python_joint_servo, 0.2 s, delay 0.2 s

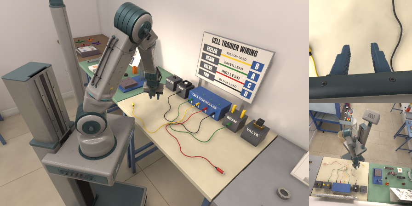R joints -25 24 41 132 -28 8 -3, 240 407 950, 1 41 -91, 100 1 1, 34. Torso joints 544. Base. Camera 383 -471 1555, -13 80 -59, 98 18 4
arm.servo_j([-0.432, 0.418, 0.714, 2.308, -0.494, 0.145, -0.053])
arm.gripper.move(0.034)
torso.move(0.544)
base.move(0.000, 0.000, 0.000)

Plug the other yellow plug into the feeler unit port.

arm.servo_j([-0.585, 0.401, 0.738, 2.432, -0.538, 0.062, -0.088])
